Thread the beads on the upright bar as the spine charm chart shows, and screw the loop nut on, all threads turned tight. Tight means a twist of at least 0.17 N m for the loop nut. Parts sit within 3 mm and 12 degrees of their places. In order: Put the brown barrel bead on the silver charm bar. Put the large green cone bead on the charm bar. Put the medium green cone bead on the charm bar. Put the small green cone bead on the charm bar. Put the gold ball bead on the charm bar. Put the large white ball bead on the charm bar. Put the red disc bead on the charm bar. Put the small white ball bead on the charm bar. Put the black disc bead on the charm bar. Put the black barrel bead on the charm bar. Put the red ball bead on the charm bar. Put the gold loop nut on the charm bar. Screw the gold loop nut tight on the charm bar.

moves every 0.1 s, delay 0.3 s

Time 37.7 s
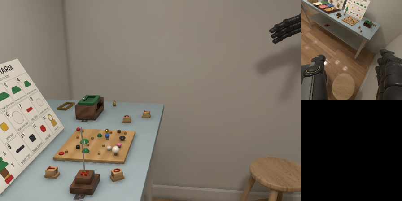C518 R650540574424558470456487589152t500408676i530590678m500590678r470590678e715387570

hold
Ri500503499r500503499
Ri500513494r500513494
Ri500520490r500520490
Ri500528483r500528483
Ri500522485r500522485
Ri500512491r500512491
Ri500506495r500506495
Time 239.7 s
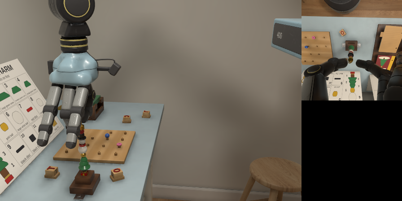C518 R458572421500600501505501400021t500477658i530624657m500521660r470625657e517409454

R501501501500448500500
R501500501500448500500
R501500501499449500500
R500500501500451500500t500502500m500498500
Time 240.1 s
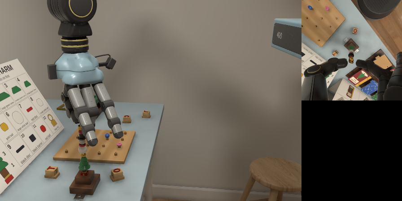C518 R458572422500600501574500432021t500477658i530624657m500521660r470625657e516413466

R500501501500458500500t500505500m500495500
R500501500500467500500m500495500
R500500500500481500500t500504500m500495500
Rt500504500m500495500
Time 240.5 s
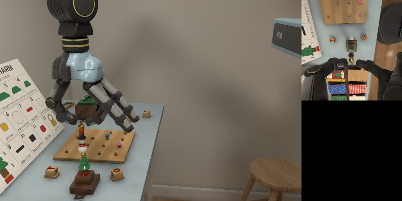C518 R459572422500600500600500498020t500477658i530624657m500521660r470625657e516418476

R500500500m500495500
Rt500504500m500495500
Rt500504500m500495500
Rt500504500m500495500
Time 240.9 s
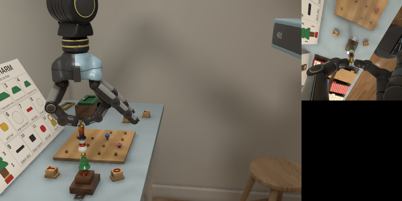C518 R458572422500600500598500521009t500482658i530624657m500514660r470625657e515419478

R500500500500502500500t500500499m500499499
R500500500500512500500t500502497i500498502m500495496r500498502
R500500499500525500500t500503497i500496504m500494496r500496504
R500500498500538500500t500505498i500495505m500493497r500495504
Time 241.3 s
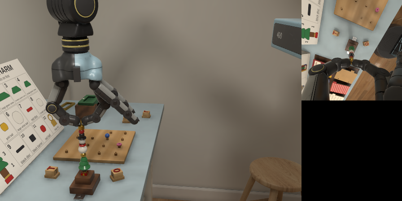C518 R459572422500600500598500521002t500485659i530624657m500510661r470625657e515419478

R500499499500546500500t500505498i500493506m500493497r500496504
R500499499500550500500i500495504m500492497r500496503
R500499499500551500500i500498502m500492496r500494504
R499499499500552500500t500505497i500497502m500491495
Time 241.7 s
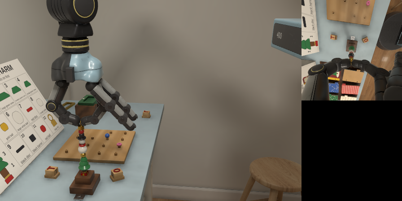C518 R459572422500600500599500489000t500485657i530622660m500509659r470621660e516417474

R499499500500553500500t500506497i500497502m500490495r500494504
R499499500500554500500t500507497m500489494r500495504
R499499500500555500500t500507496i500496503r500495504
R499499500500556500500t500508496i500495503m500488493r500496503
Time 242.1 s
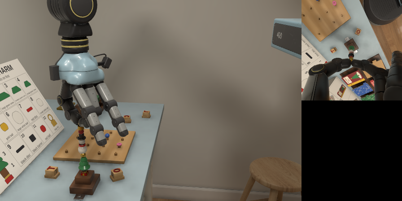C518 R458572421500600500567500426000t500486658i530617664m500509660r470615665e516412463

R499499500500557500500i500495503m500487492r500497502
R499499500500559500500
R499499500500559500500t500509495i500496502m500485491r500498501
R499499501500559500500i500496503r500497501
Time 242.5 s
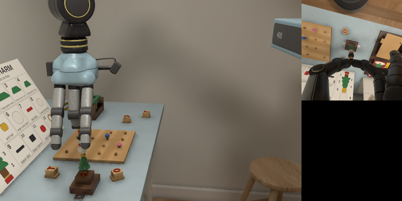C518 R458572421500600500484500401000t500487658i530610668m500508660r470609669e517407448

R500499501500559500500t500510494i500496503m500484490r500497502
R500499501500560500500i500496502r500496502
R500499501500560500500m500483489r500496502
R500499501500559500500
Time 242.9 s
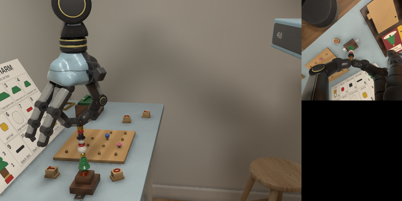C518 R457572422500600500415500447000t500487658i530606671m500508660r470606671e519406436

R500499501500559500500t500511494i500498501m500481488r500497501
R501500501500559500500t500512493i500497502m500481487r500497501
R501500501500559500500
R501500501500558500500i500496502m500480486r500498502
